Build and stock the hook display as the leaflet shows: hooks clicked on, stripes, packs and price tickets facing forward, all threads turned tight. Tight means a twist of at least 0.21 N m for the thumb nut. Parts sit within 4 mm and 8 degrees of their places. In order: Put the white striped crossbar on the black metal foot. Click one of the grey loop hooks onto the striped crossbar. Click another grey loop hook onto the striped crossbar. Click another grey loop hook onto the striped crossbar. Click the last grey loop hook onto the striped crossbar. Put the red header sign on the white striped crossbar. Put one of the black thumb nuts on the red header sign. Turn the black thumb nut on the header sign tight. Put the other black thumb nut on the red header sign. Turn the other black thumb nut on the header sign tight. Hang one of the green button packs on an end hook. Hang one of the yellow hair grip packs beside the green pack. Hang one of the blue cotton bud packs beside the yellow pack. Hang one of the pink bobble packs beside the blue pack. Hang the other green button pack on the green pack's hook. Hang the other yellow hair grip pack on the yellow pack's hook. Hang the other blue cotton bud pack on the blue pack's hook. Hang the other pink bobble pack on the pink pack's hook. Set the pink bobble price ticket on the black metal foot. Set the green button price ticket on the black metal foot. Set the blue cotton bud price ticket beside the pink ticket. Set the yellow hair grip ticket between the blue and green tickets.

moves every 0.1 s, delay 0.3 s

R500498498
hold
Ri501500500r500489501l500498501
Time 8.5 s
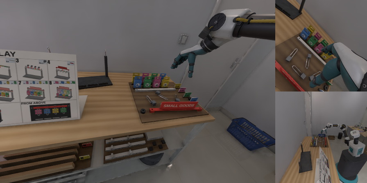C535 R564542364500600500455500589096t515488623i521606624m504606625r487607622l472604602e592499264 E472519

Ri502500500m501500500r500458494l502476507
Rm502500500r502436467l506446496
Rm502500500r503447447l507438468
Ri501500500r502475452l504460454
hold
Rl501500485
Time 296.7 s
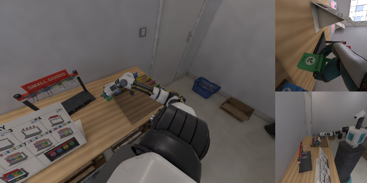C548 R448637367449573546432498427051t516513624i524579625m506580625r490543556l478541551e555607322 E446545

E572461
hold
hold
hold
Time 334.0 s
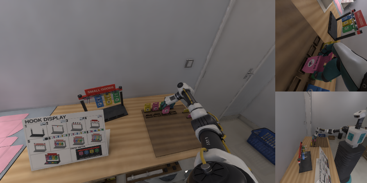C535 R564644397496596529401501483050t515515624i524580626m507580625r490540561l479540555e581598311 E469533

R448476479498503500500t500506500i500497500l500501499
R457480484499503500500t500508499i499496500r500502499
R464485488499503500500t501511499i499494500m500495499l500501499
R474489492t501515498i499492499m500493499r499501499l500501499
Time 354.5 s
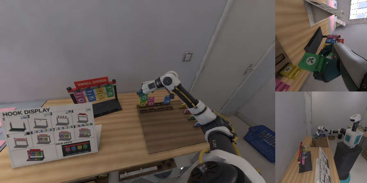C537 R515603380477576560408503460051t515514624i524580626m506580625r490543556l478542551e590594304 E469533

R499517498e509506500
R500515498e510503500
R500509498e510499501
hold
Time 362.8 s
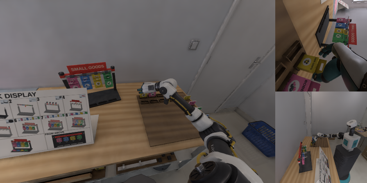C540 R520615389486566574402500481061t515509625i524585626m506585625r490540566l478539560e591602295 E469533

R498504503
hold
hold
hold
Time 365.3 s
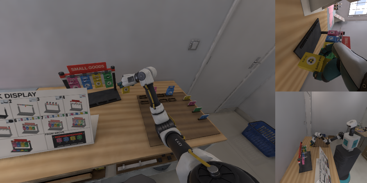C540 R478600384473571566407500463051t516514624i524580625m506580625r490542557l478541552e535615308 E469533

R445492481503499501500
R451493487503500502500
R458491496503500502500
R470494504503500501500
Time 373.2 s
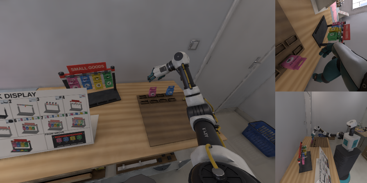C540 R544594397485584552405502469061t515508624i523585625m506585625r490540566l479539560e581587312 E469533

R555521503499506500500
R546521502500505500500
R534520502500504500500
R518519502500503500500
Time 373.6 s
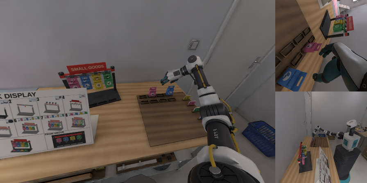C540 R570603400489585551403500478061t515508624i523585625m506585625r490540566l479539560e589581308 E469533

R503517502
R498510501
hold
R499498497
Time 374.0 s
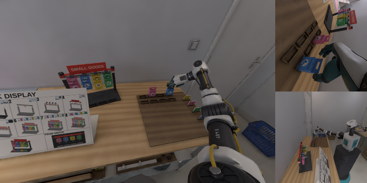C540 R579612402490585551402500481061t515508624i523585625m506585625r490540566l479539560e589582308 E469533

hold
hold
hold
hold
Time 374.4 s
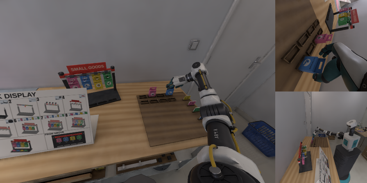C540 R579613402490585552402500482061t515508624i523585625m506585625r490540566l479539560e588582308 E469533

hold
R499498496
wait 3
R498506501
R498513505
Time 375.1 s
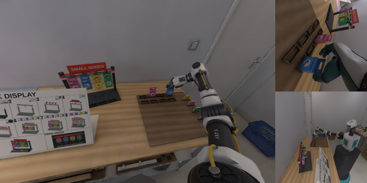C540 R579613402490585552402500481061t515508624i523585625m506585625r490540566l479539560e589582308 E469533

R497514505501500500500
R498510503
R499504500
hold
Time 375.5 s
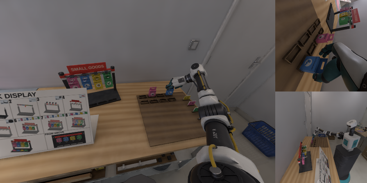C540 R579617404490585552402500481061t515508624i523585625m506585625r490540566l479539560e585583311 E469533

R499498497
hold
Rt500506500i500495500m500495500
hold
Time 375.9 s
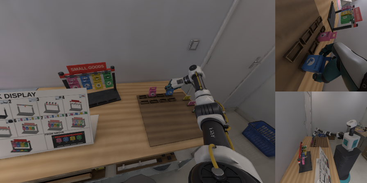C540 R579619405490585552402500482061t515508624i523585625m506585625r490540566l479539560e584584311 E469533

Ri500495500m500495500
Rt500503500i500499500m500499500
Rt501514499i500494500m500495499r500500498l500500498
Rt502525496i499489499m500490498r500500497
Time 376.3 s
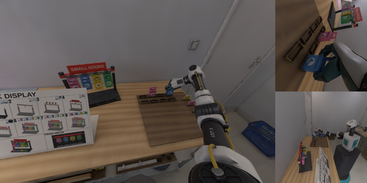C540 R579619405490585552402500482054t515512624i523581625m506581625r490540566l479539560e584584311 E469533

R499495497t502529494i499486498m500487497l501500497
R499484497t502527494i499485498m499485497r500500497
R496472499t501522496i499487498m499487497r500500497l501501498
R480467505502500499500t501517497i499490499m499490498l501501498
R460469512503499499500t501513498i499492499m500493499r500500497l500500498
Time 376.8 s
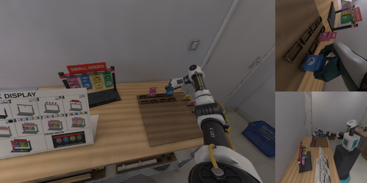C540 R578617405490585552402500482050t515516624i524580625m507580625r490540563l479539557e584583311 E469533

R445471515504499499500t500510499i500494500m500495499l500500498
R438471513504498499500t500507499i500496499m500496499r500501497l500500498
R435475506503498498500t500506500i500496500l500501498
R434479498502497498500
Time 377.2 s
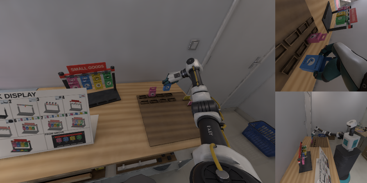C540 R564605410491583555402502481051t515514624i523580625m506580625r490540560l479540554e577583316 E469533

R433486490501496498500t501510499i500495500m500495499r500501499l500501499
R434490484499496498500t501515498i499493499m500494499r500501499
R433494478498495498500t501516498m500493499l500501499
R433495475498495499500r499501499
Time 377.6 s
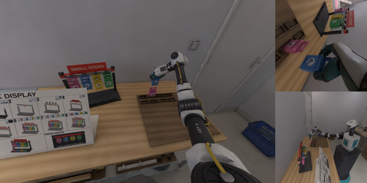C540 R537597411491582557403506477052t515513625i524580625m506580625r490541558l478541552e563588320 E469533

R435497472498496499500t501514498m500494499
R436498471498496499500
R437499470498496500500t500512498r500501499
R437499469498496501500t500511499i500494500
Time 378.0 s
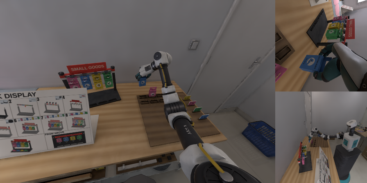C540 R509595401489584554405507470051t515514625i523580625m506580625r490542557l478542551e547595320 E469533

R437500469499496501500m500495499
R439501469499497502500i500495500
R438501468499497503500
R438500468499497503500t501511499
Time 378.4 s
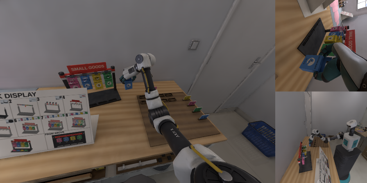C540 R482596389486585551407506465051t515513624i524580625m506580625r490543556l478542551e527601317 E469533

R439499468500497502500
R438497469500498501500
R439495474499498501500
R441493480499498501500
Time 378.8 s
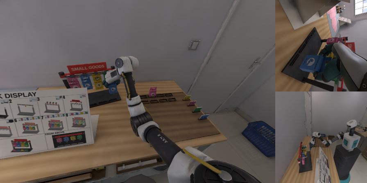C540 R456597376481585550408502461051t515513624i524580626m506580625r490543556l478542551e505604307 E469533

R449492489
R456491498
R470494506
R482498509
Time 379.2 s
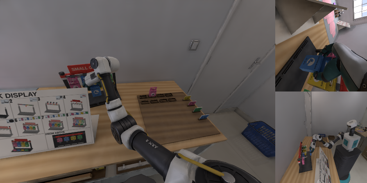C540 R431595368479585548409501459051t515513624i524580626m507580625r490543556l478542551e488597299 E469533

R492499506
hold
hold
hold
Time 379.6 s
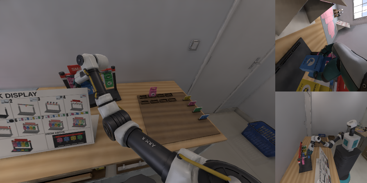C540 R422594371479585548409501459051t515513624i524580626m507580625r490543556l478542551e485590300 E469533

hold
hold
R501499500
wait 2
R500498499
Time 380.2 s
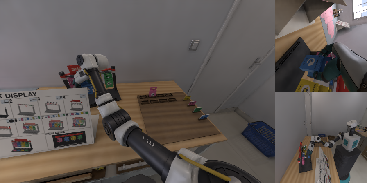C540 R422594371479585548409501459051t515513624i524580626m507580625r490543556l478542551e485590300 E469533

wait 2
R497498504500501500500
R494498510
R494499512
R495501510
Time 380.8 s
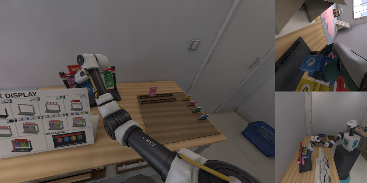C540 R422594372479585548409501459051t515513624i524580626m507580625r490543556l478542551e485589301 E469533

R497500505
R498498500500500500500
hold
hold
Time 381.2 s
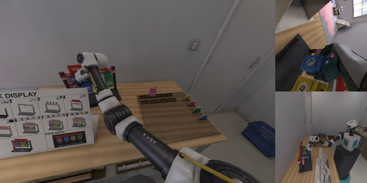C540 R420595377479585548409501460051t515513624i524580626m507580625r490543556l478542551e485584304 E469533

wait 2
R500499499t500505500i500497500m500498500
R500500498t500501500i500499500m500499500
R500500498t500498500i500502500m500502500
Rt500496500i500505500m500504500
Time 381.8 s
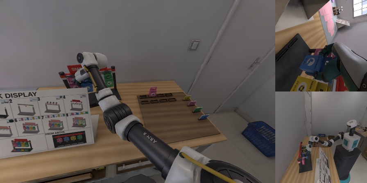C540 R420595377479585548409501460051t515513624i524580626m507580625r490543556l478542551e485584304 E469533

R500497498m500504500
R500495498r500500501
R501492496r500500503l500500503
R503489493r500499504l501498505
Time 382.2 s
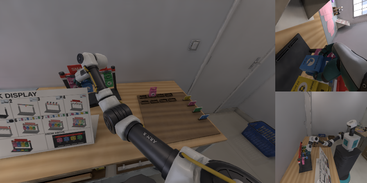C540 R420596377479585548409501460057t515510625i524583626m507583625r490543556l478542551e485585304 E469533

R505486489r500498507l501497504
R507485487l501498504
R505490490r500500503l500499504
Rr500500502l500500503
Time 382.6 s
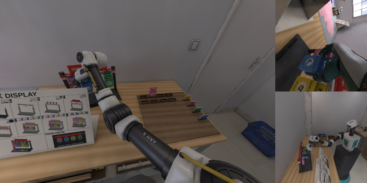C540 R421592375479585548409501460061t515509625i524585626m507584625r490542560l478541555e485585303 E469533

Rr500500502
hold
Rt500505500i500495500m500494500r500499501
R500497499500499500500t500511500i500489500m500488500
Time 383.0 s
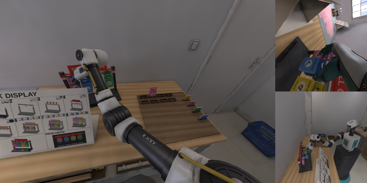C540 R422590373479585548409501460061t515509625i524585626m507584625r490541564l478539559e484586302 E469533

R500497499500497500500t500511500i500489500m500488500
R499497500500496501500t500511500i500489500m500493500
R499497500500496501500t500503500m500495500
R499497500500496500500t500503500
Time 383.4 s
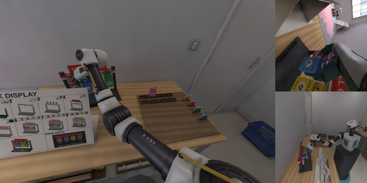C540 R422589373479585547409500459047t515515625i524578626m507577625r490540566l478539559e485586303 E469533

R500497499501496500500i500498499m500498499
R500497499501497500500t501511498i499494499m500495499r500500499l501500499
R500498500500497500500t500504499i500498499m500498499r500500501l501500500
R499498500500496500500t501510498i499496499m500495499r500500498l500500499
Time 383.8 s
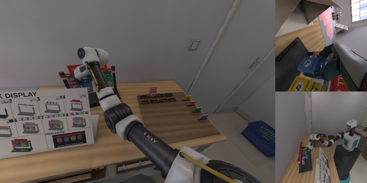C540 R422589373475585546412500453033t515521625i524570626m507570625r490540566l478539559e486584304 E469533

R499497500500496500500t500496501i500503501m500502501r500500501l500500501
R498498502
R497498505
R496499506
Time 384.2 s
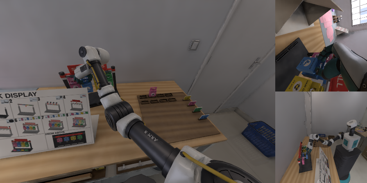C540 R421589374473585545414500449021t516529623i523565624m507566624r490540565l479539559e487582306 E469533

R497499505
R497499505
R498498505
R498498503
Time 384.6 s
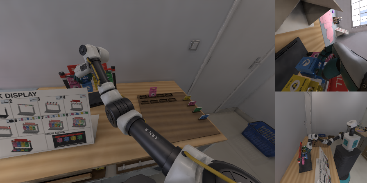C540 R420589376473585544415500448029t515524625i523569626m507569625r490540566l479539560e487578307 E469533

hold
R501497495
R503496491
R502496492
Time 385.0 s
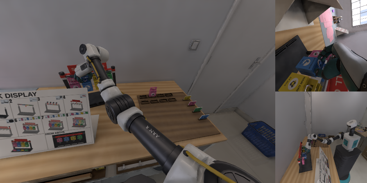C540 R419589379473585545415500448029t515524625i523569626m507569625r490540566l479539560e487575308 E469533

hold
hold
hold
R503488494t500495500i500505500m500505500
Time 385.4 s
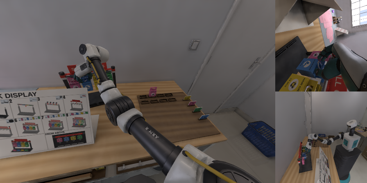C540 R420588377472585545415500448029t515524625i523569626m507569625r490540566l479539560e487578308 E469533

R508476490t500484500i500517500m500516500
R521470497499501501500
R536472509498503501500m500511500
R550480519496505501500
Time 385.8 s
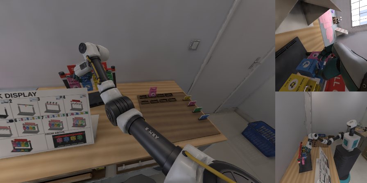C540 R422583375472585545415500448040t515519625i523574626m507574626r490540566l479539560e487577307 E469533

R558488523495505501500
R561498524495505502500
R561504522496506502500
R561510520496506501500
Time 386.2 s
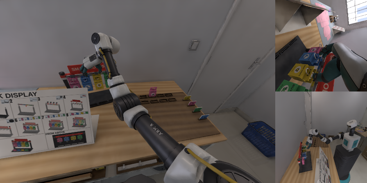C540 R441575382473587542412496453062t515508625i523585626m507585626r490540566l479539560e497577315 E469533

R560512518497506501500
R560515516497506501500
R561518513497506500500
R560519510497505498500
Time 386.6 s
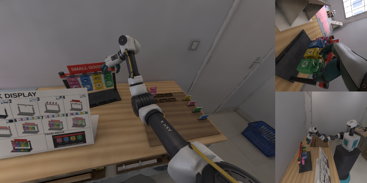C540 R467579391475588540408491461062t515508625i523585626m507585626r490540566l479539560e516583322 E469533

R561520507497505497500
R561520504496505497500
R561520502496505496500
R561520500497505495500
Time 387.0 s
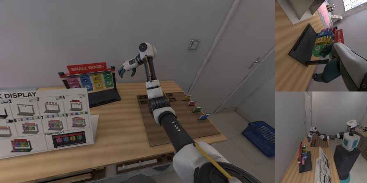C540 R493588396479590538405491469062t515508625i523585626m507585626r490540566l479539560e536589323 E469533

R559521498497505495500
R558521497497504495500
R553521496497504496500
R544519496497504497500
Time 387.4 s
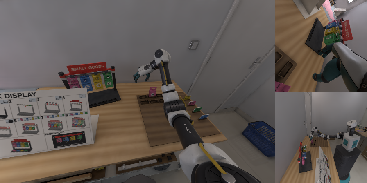C540 R519598396488593534403496477062t515508625i523585626m507585626r490540566l479539560e555592321 E469533

R533518498498503497500
R517518500
R504517502
R498509501
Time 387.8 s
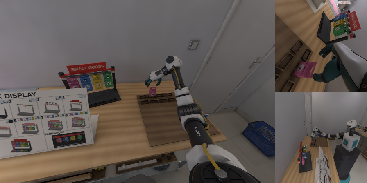C540 R538607395494595531402500482062t515508625i523585626m507585626r490540566l479539560e569592316 E469533

hold
R500498498
hold
hold
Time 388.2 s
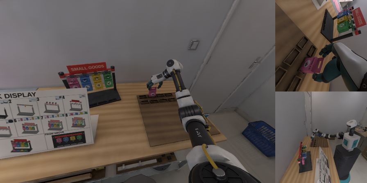C540 R539612396495595531402500482062t515508625i523585626m507585626r490540566l479539560e569593315 E469533

hold
R499498498
hold
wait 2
R499506500
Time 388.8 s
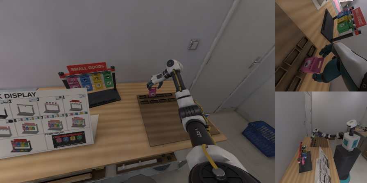C540 R539612396495595531402500482062t515508625i523585626m507585626r490540566l479539560e569593315 E469533

R498514501499500500500
R497516501
R498511501
R500505500
R500500499
